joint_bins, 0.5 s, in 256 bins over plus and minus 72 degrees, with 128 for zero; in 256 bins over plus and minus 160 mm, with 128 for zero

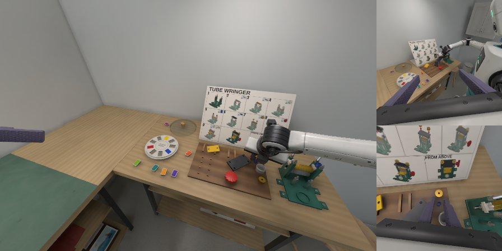R joints 91 45 -105 104 -124 75 93, 565 -263 31, 45 -22 -86, -44 -90 0, 28. L joints -29 56 83 127 -39 91 -12, 261 299 341, 44 -82 -38, -80 -54 25, 128. Torso joints 305. Base. Camera 157 9 490, 81 9 -58, 11 -99 0

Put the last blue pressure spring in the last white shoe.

128 128 128 128 128 128 128 0 128 128 128 128 128 128 128 255 128 128 128 128
